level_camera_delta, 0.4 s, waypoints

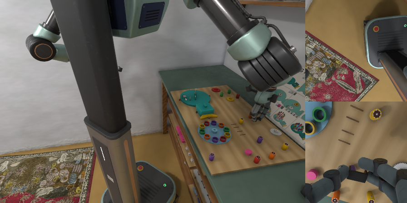R 451 485 593, 0 100 0, 83 0 56, 16, tips 0 -17 145, 12 11 144, -12 20 147. L -269 497 932, 0 100 0, 67 0 -74, 126, tips 0 75 145, 12 -74 147, -12 -74 147. Base. Camera 608, -2 54 84, 100 4 0

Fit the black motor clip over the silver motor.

R497505547500581499486t500507497i500500500m500489496 L500500501500499500500 B500500500
